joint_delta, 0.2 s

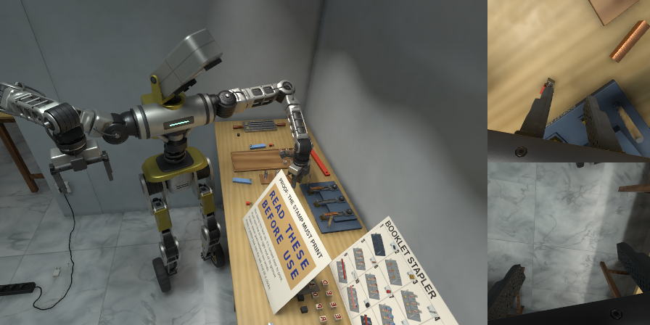R joints 3 124 20 112 130 -96 29, 317 -340 421, 0 0 -100, 0 100 0, 110. L joints 64 93 -91 109 82 -64 36, 305 464 78, 0 0 -100, -33 94 0, 37. Torso joints 462. Base. Camera 1068 -269 1009, -67 39 -63, 48 88 4

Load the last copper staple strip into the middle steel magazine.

R500501501499501500500500 L516566453546494528373500 B500500500
